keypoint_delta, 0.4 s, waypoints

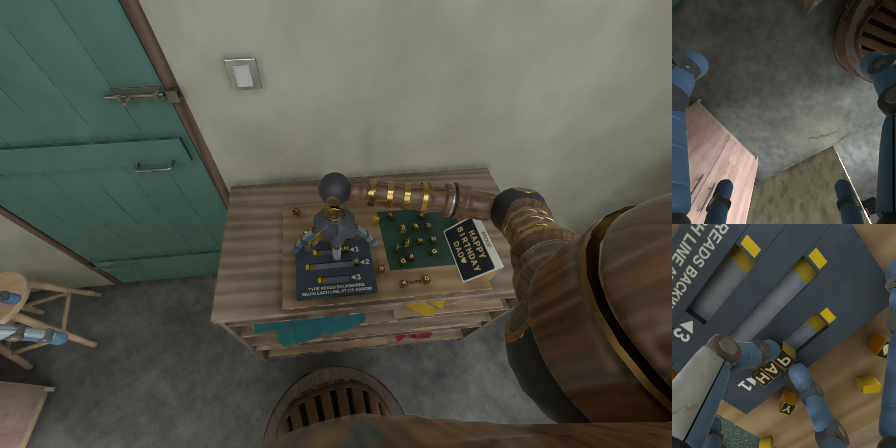R -2 791 459, 0 100 0, -10 0 99, 21, tips 0 -20 179, 130 0 170, 1 21 179, -131 0 170. L -623 547 91, 0 100 0, 96 0 28, 195, tips 0 110 179, 110 0 179, 0 -110 179, -110 0 179. Base. Head -16 55. Camera 847, 0 82 57, 100 0 0

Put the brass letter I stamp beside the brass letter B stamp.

R480480520508500496492500504t500497500i512500491m499503500r488500491 L500500500501500500501499500 B500500500 E501500
